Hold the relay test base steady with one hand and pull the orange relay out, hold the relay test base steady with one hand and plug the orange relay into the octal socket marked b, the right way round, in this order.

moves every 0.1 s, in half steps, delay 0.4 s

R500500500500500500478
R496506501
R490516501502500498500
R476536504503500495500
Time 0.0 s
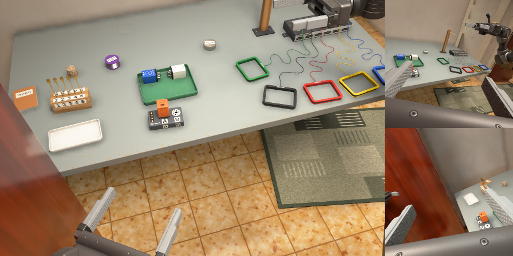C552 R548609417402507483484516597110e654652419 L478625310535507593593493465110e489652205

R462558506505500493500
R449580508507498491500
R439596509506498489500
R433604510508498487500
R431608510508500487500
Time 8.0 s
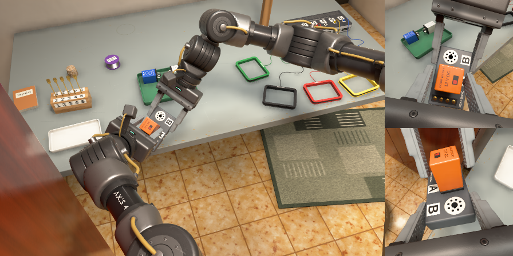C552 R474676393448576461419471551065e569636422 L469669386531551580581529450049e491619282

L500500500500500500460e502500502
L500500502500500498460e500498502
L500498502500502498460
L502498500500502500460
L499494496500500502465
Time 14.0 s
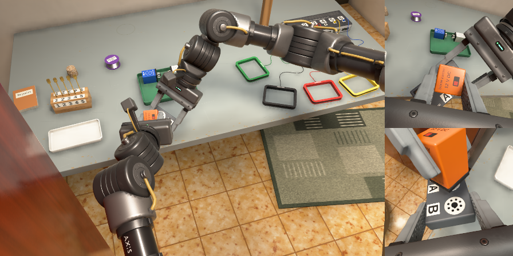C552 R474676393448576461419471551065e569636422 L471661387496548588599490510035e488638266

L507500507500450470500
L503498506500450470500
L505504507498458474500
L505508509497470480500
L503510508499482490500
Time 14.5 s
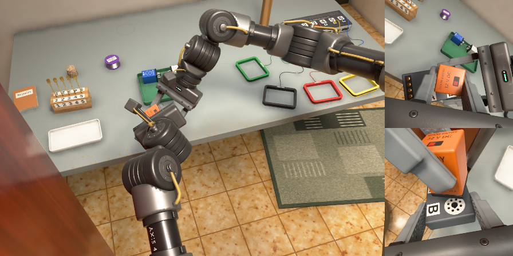C552 R474676393448576461419471551065e569636422 L472660389471553580578465552035e495646272

L501506506
L500504502
hold
hold
L500502500500502500500
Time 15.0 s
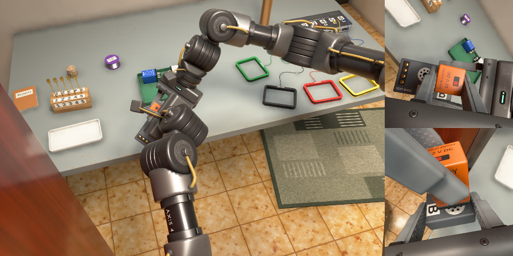C552 R474676393448576461419471551065e569636422 L473662390462559571558456568035e500646279

L502504500
L502504500
L502504502
L501506504
L501510506
L500516510
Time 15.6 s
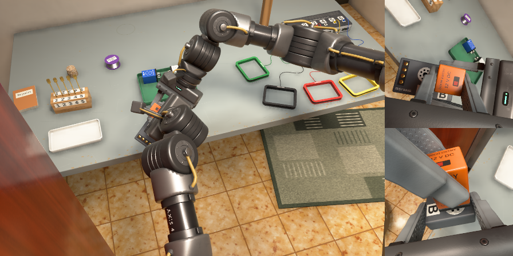C552 R474676393448576461419471551065e569636422 L473663391462559571559456568035e500647279

L500522512
L500526514500500498500
L500526514502500500500
L500522510505498503500
L501518506505496507500
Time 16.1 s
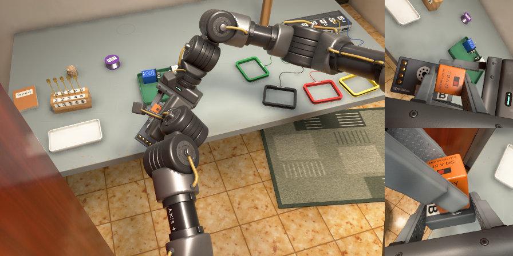C552 R474677394448577462419471551065e569636422 L473665393462559571559455568035e501647280

L497516509495502497500
L496516511488508488500
L497516509497502496500
L503518506510490513500
L499518506503496506500
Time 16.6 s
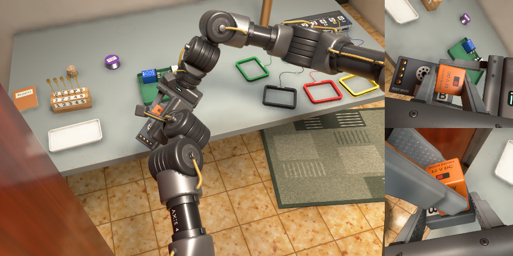C552 R474678394449577463419471552065e569636422 L473667394461557572559455567035e501648279

L495514507490508489500
L497514509495504495500
L503518508508492511500
L503518506507492509500e509524491
L501514504500500500500
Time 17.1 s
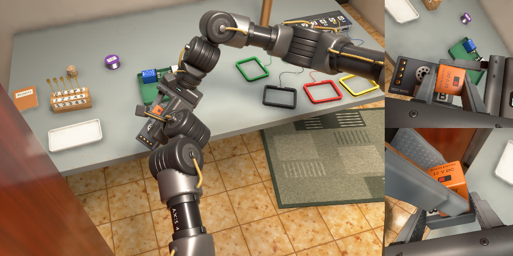C552 R474678394448577463419471552065e569636422 L473667394463559572559455567035e501648280

L498504500495504497500
L497494494496502499500
L499488492496500501500
L500484490
L501488492
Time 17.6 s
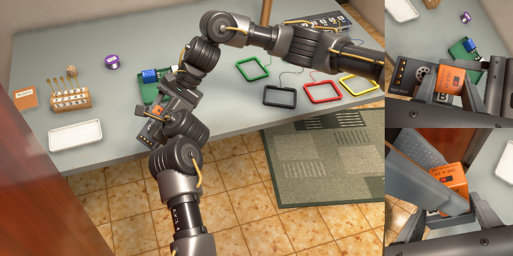C552 R475678394449577462419471551065e569636422 L473668394462558572558454567035e502648280

hold
L502496498498502498500
hold
L502496498
hold
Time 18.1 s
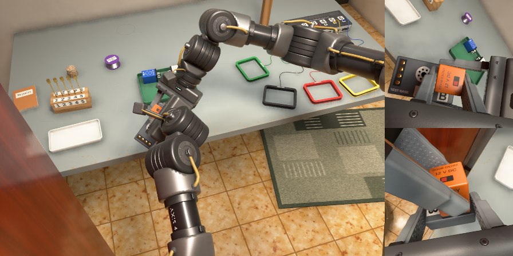C552 R474676392448576461419471551065e569636422 L473665392462559571558456568035e501647280

L502498498500500500523
L502500500
L504498497
L507490491
L511474476
L516458459
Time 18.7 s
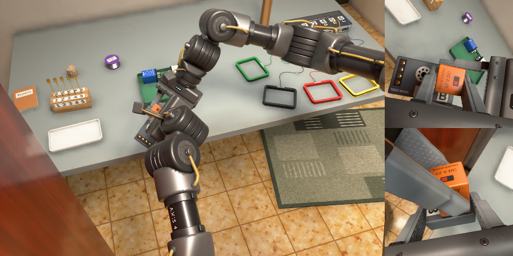C552 R474676393448576461419471551065e569636422 L473665392461559571558456568046e501647280

R502498502498502500500 L522444446
R503500506496506503500e513502508 L527434439
R503506518491514505500 L529428439
R504514530485522508500e547520519 L530430441
R508516539479530511500e560532519 L529426463502502502500e492458527
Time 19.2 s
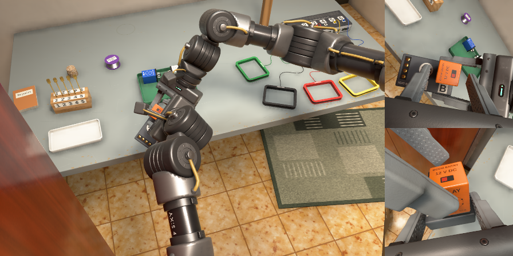C552 R474676393448576461419471551065e569636422 L475660387462559571558456568058e501648278

R510518543477534511500 L528438488505504503500e420394482
R509518545475534512500 L509474482498500500500e373344436
R507522547475536512500 L494510473493498495500e406376439
R508524551473540512500 Le456436466
R511528557472544514500
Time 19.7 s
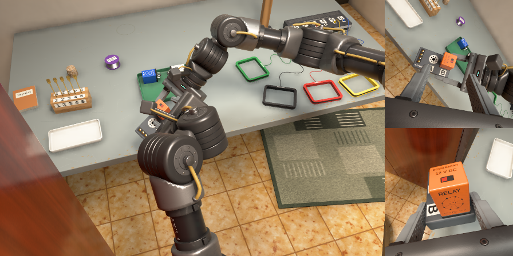C552 R475679399438569463430473566065e577639425 L482643376462557573560455567058e504650281

R511532561470544515500 L502500500
R511540561470544515500
R511550557472542514500
R508568539481530511500
R505578521491518505500
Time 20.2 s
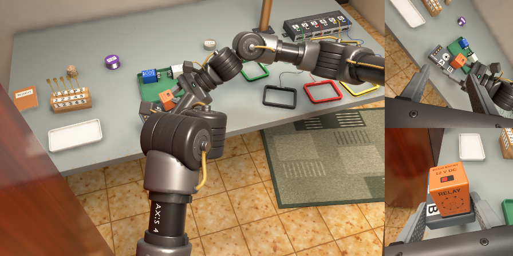C552 R477685411421554472458485590065e592651425 L482642372462559571558456568058e487628272

R501568508496506503500
R502548502
R500526498
R502514498
hold
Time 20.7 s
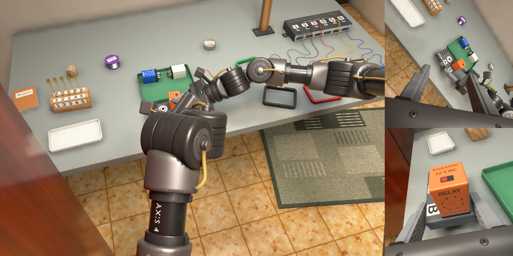C552 R479702422411544485483499599065e601664418 L482643372463560571559456568058e487628272

hold
hold
R500500500500500500500
hold
hold
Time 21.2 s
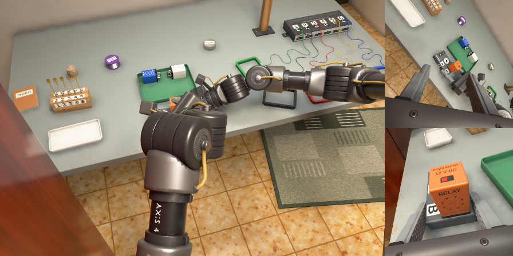C552 R479705422411543485483499599065e601665417 L482643372463560571559456568058e487628272

hold
R500498500500500500500
hold
hold
hold
hold
R500500500500500500523
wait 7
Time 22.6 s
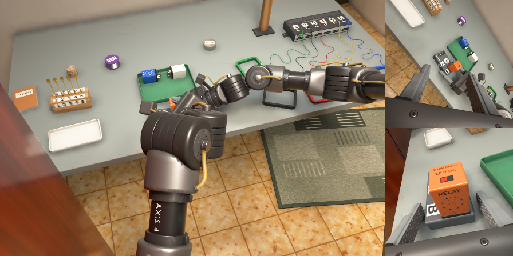C552 R479705422411543485483500599088e601665417 L482643372463560571559456568058e487628272

R504498499
R512494500502500498500
R527484502
R541466506
R552448508
R558432511
R560420511
R558410509
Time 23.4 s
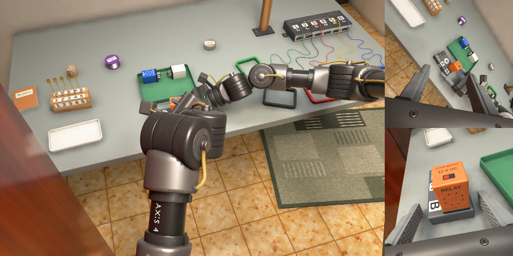C552 R482703422411544485483499599088e603664418 L482643372463560571559456568058e487628272

R554412508
R548416507
R537434505
R525454502
R514476502
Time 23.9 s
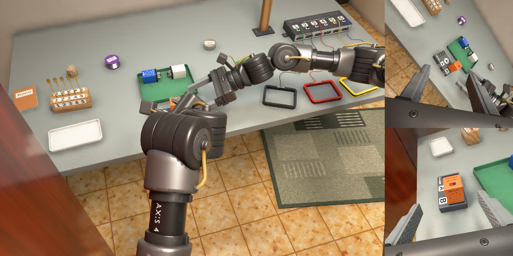C552 R496686425411544486483499599088e618656426 L482643372463560571559456568058e487628272

hold
hold
R500498500502500500500
hold
hold
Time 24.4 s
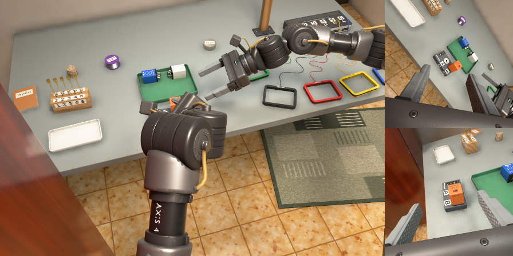C552 R503673426411544485483499599088e627646431 L482643372463560571559456568058e487628272

hold
hold
hold
hold
hold
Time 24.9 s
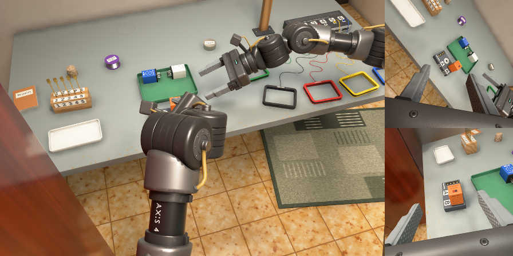C552 R503673426411544486483498599088e627646431 L482643372463560571559456568058e487628272

hold
hold
hold
hold
hold
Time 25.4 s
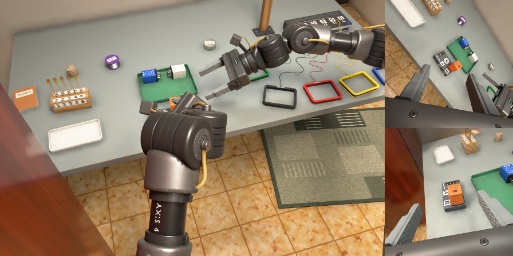C552 R503673426411544486483498599088e627646431 L482643372463560571559456568058e487628272

done
